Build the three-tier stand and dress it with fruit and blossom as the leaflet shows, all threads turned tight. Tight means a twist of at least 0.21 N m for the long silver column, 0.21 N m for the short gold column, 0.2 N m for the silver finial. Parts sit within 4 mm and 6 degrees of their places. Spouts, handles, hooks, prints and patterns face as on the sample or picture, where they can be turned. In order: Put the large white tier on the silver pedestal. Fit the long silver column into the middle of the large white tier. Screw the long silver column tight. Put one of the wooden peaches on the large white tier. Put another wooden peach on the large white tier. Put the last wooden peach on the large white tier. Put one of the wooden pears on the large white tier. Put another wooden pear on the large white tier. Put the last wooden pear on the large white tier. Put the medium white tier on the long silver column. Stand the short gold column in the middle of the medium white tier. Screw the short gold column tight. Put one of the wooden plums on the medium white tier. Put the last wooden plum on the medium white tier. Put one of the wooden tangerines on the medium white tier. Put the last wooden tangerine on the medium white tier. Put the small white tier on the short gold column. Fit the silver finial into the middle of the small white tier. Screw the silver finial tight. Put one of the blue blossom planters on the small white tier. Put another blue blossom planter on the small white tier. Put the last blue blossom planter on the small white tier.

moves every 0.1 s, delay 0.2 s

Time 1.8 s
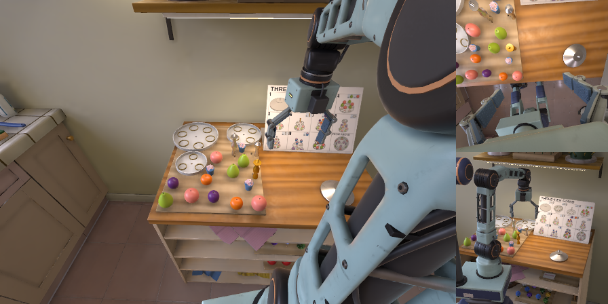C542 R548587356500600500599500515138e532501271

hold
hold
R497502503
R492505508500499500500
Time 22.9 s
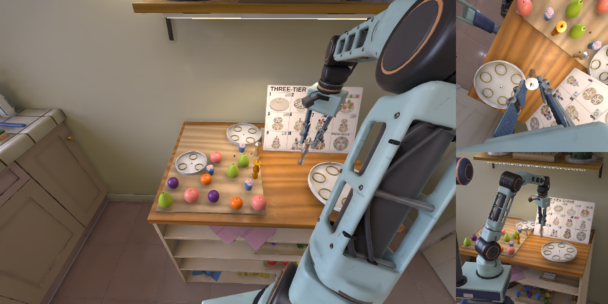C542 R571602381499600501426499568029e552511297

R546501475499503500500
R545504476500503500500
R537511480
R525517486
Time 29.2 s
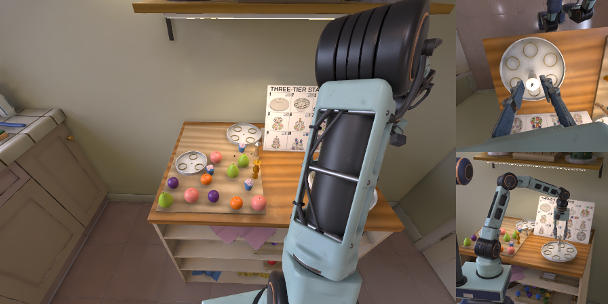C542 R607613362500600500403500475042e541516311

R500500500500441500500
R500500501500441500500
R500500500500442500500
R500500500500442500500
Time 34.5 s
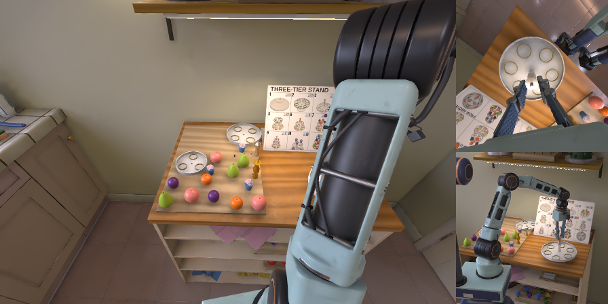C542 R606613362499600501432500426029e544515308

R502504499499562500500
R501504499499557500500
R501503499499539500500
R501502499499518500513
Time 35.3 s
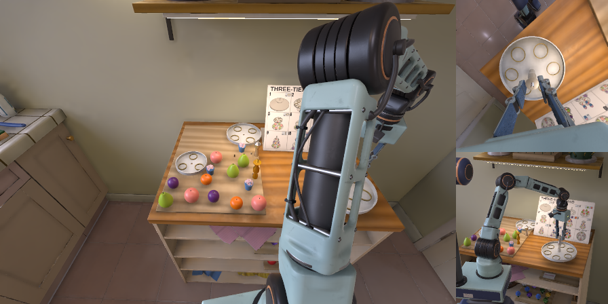C542 R607614362500600501409499542037e538518314

R499499500500476500500
R500498500500454500500
R501499500500443500500
R500500500501441500500
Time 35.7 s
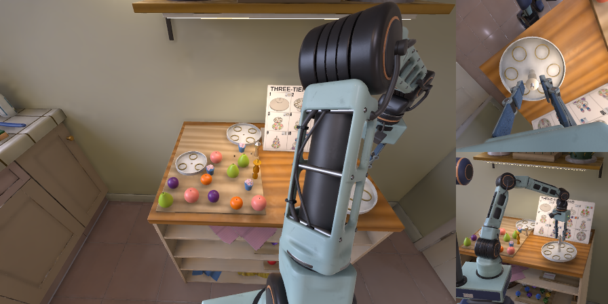C542 R606614362500600500404500528042e538517313

R500500500501441500500
R500499500500441500500
R500500500500441500500
R500500501500441500500
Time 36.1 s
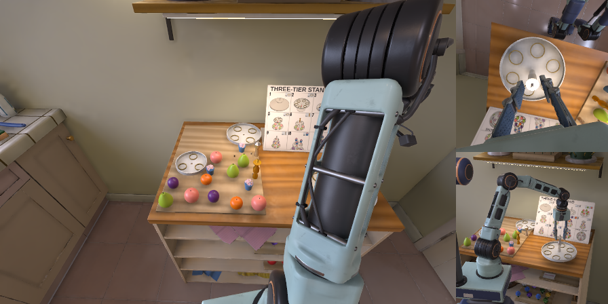C542 R607614362500600501416500446042e543515309

R500500500500441500500
R500500500500441500500
R500500500500441500500
R500500500501442500500
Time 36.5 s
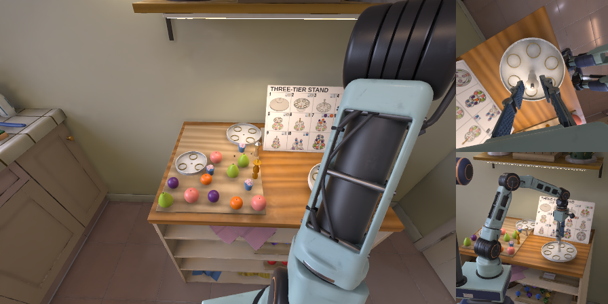C542 R607613362500600501488501401042e547514305

R500500500501441500500
R500500499500441500500
R500501500500441500500
R500501501500442500500
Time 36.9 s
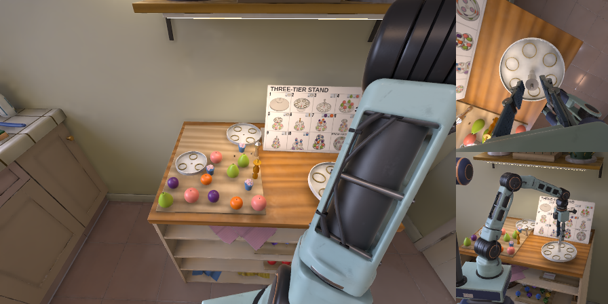C542 R607613362500600501569501428042e550513302

R500500500500442500500
R500500500500441500500
R500500500500441500500
R500500500501441500500
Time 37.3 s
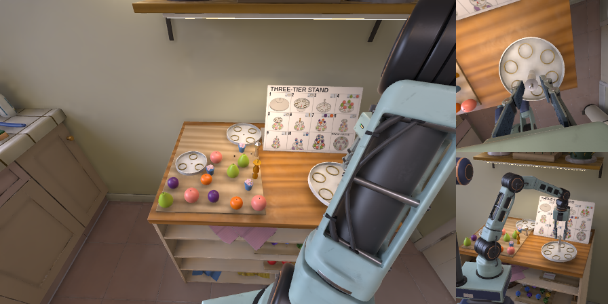C542 R606614362499600501600501508042e554512299

R500500500501441500500
R500500500500442500500
R500500500500441499500
R500500500501440500500
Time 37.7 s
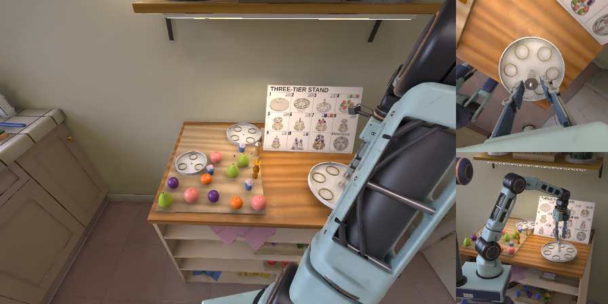C542 R607614362499600501566500575042e557512297

R500500500501441500500
R501500500500444500500
R500500500500456500500
R500500500500472500460
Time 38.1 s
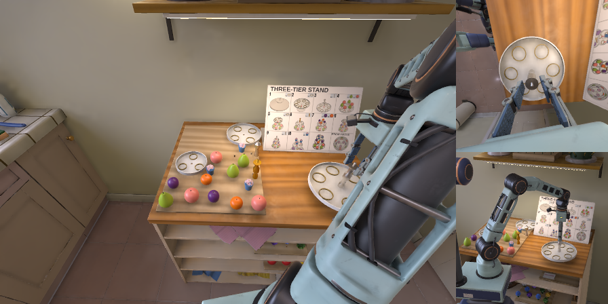C542 R607613362499600501485499599042e560512294

R499500500500486500460
R500500500500496500460
hold
hold
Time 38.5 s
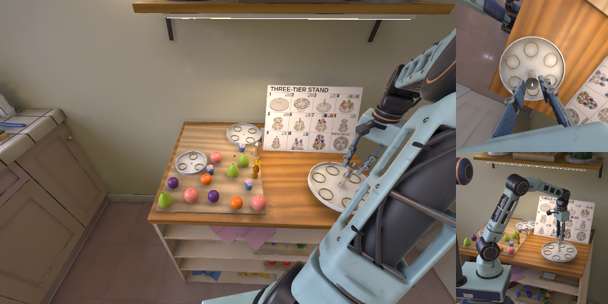C542 R606613362499600501433499575030e562513293

hold
hold
hold
R500502500500525500500
R500503500500550500500
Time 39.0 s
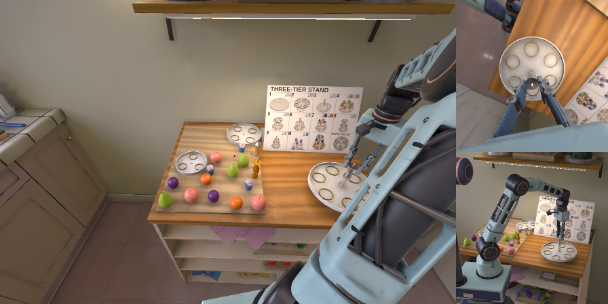C542 R607613362499600501433499575028e562513293

R500504500500559500500
R500504500500560500500
R500504500500561500500
R500504500500561500500
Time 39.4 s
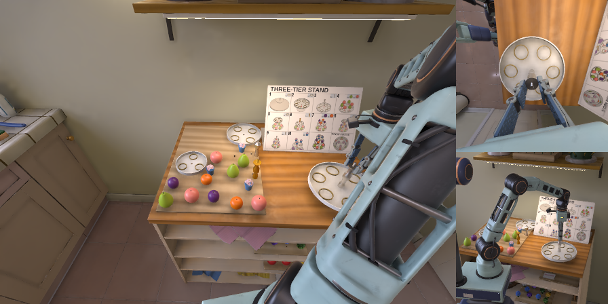C542 R607614362500600501484499599028e560512295

R500504501500561500500
R500504501500561500500
R500504501500561501500
R501504501500560501500
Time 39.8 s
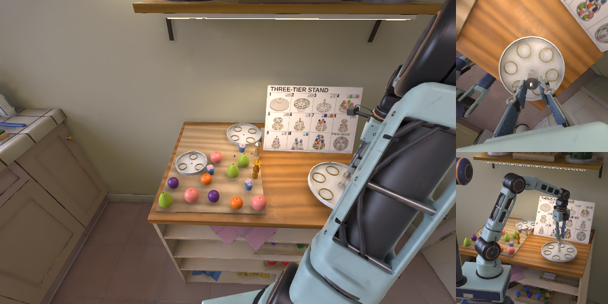C542 R607614362500600501568499574028e556512297

R501504501500561501500
R501504501500561501500
R501504501500561501500
R501504501500561501500
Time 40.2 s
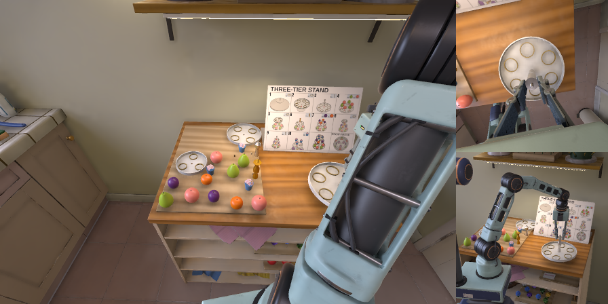C542 R607614362500600501600500493028e553512300

R502504501500561501500
R502504501500562501500
R502504501500561501500
R502504501500562501500
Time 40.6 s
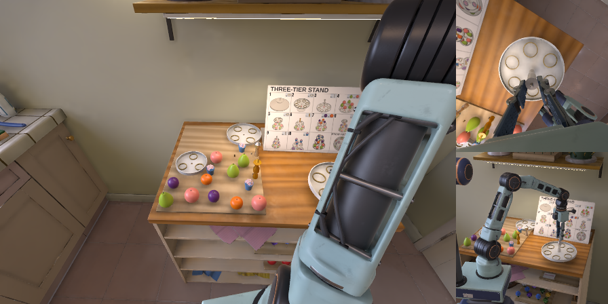C542 R606614362500600501556500417028e549513303

R502504500500561501500
R502504500500560500500
R502504500500561500500
R502504500500561500500
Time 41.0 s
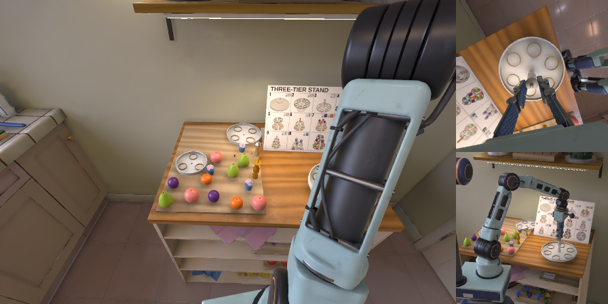C542 R606614362500600500471500404028e546514306

R502504500500561500500
R502504499500561500500
R501504499500561500500
R501503499499558500500e492505510
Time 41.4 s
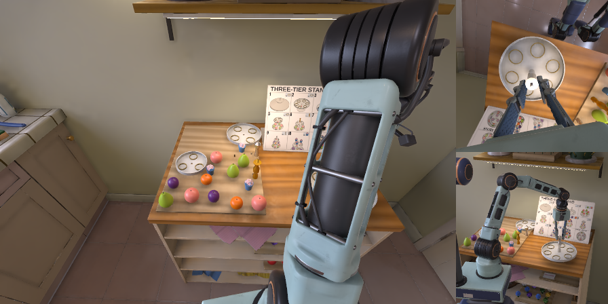C542 R606614362499600501407500464028e542516310

R501503499499538500500
R501502499499517500513
hold
R501502499500501500500
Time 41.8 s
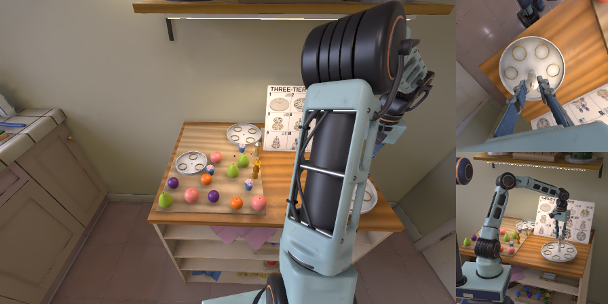C542 R607614362500600501406499535028e538517314

R500500500
R499499500500496500500
R499499500500476500500
R500499500500454500500
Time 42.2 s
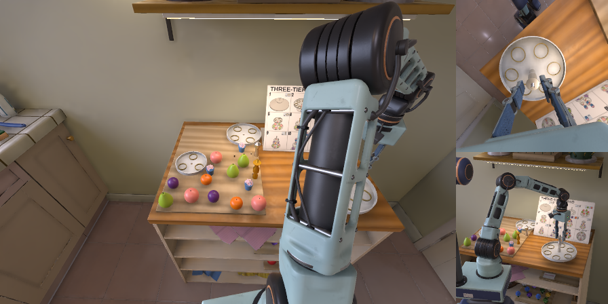C542 R607614362500600501409499542042e538518314

R501499500500444500500
R500500500500441500500
R500500500500441500500
R500499500500440500500
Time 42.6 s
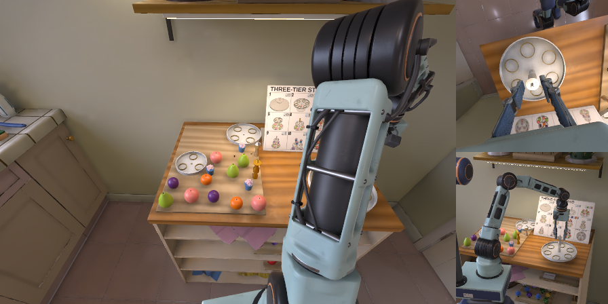C542 R607614362500600501401500487042e541516311

R500500500500440500500
R500500500501440500500
R500500500501441500500
R500500500500442500500
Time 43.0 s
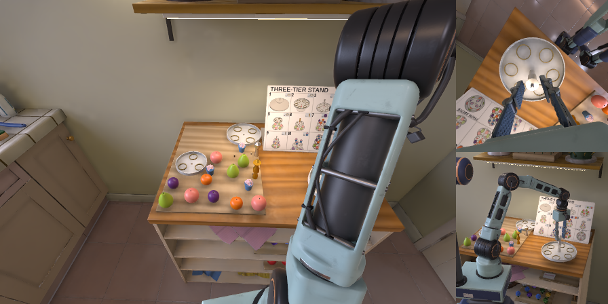C542 R607614362500600500438500422042e545514307

R500500500500442500500
R500500500500441500500
R500500500500441500500
R500500501500441500500
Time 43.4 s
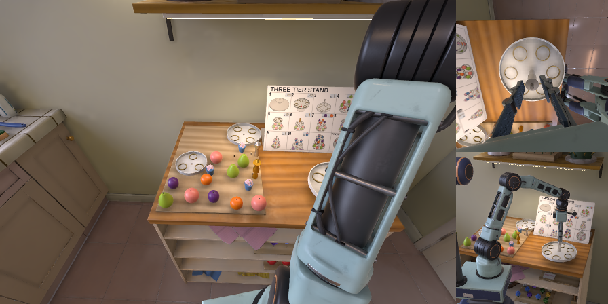C542 R607614362500600501532501405042e549513303

R500500500500442500500
R500500500501441500500
R500501500501440500500
R500501500500441500500
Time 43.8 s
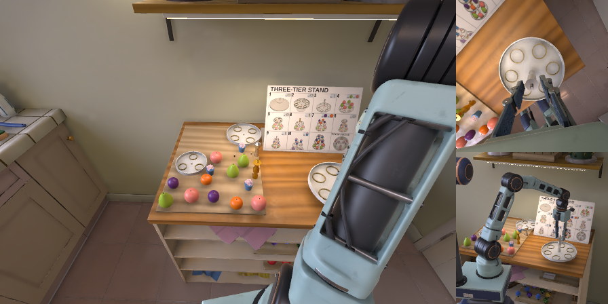C542 R607614362500600500593500464042e552513300

R500500500500441500500
R500500500500442500500
R500500500500442500500
R500500500500440500500
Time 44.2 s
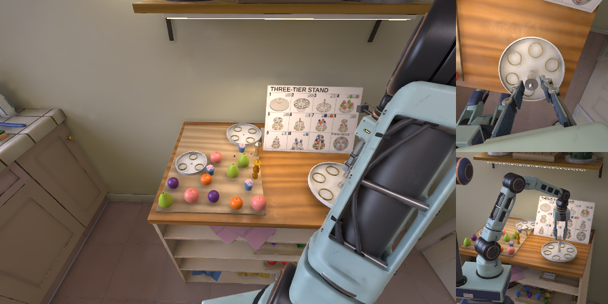C542 R607614362499600501592500540042e556512298

R500500500501440500500
R500500500501440500500
R500500500501441500500
R500500500500444500500
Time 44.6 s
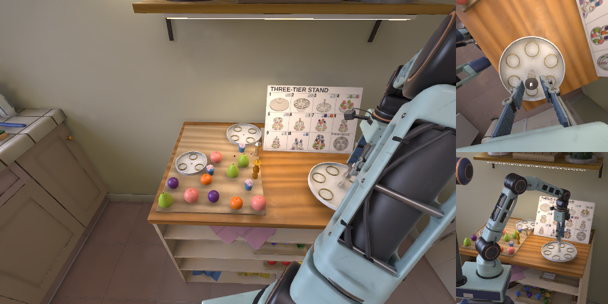C542 R607614362499600501517500599042e559512295

R500500500500457499500
R500500501500473500460
R500500500500487500460
R500500500500496500460
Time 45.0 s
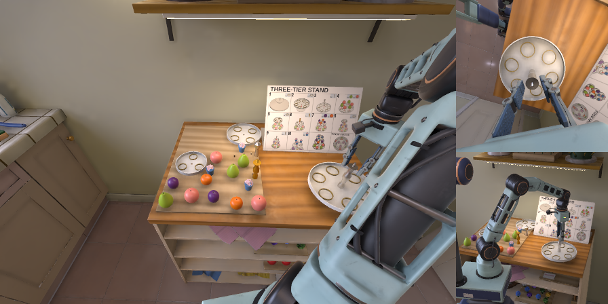C542 R607614362500600501442499582042e562513293

hold
hold
hold
hold
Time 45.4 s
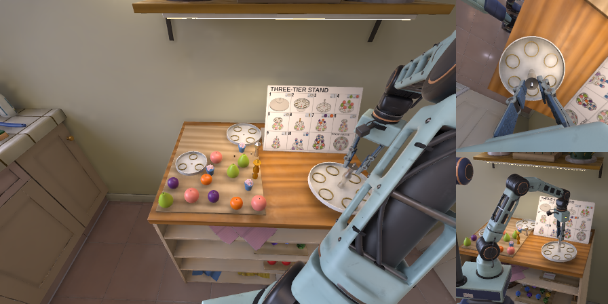C542 R607614362500600501433499574029e562513293

hold
hold
R500502499500525500500
R500503499500550500500
R500503500500559500500
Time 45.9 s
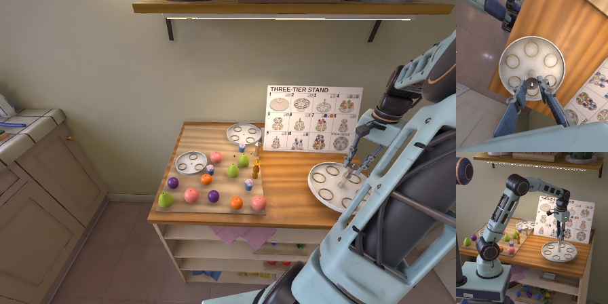C542 R607614362500600501436499577029e562513293

R500503500500560500500
R499503500500560500500
R499503500500561500500
R500503501500561501500
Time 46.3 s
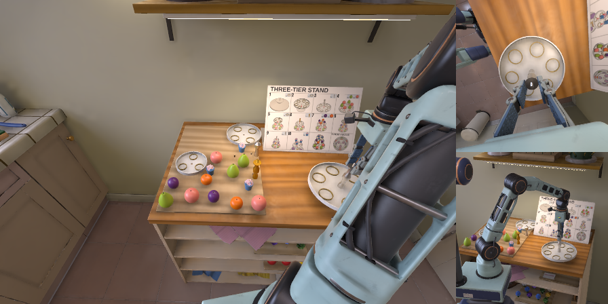C542 R607614362500600501518499598029e559512295

R500503501500561501500
R500503501500561500500
R500503502499560500500
R500503502499561501500
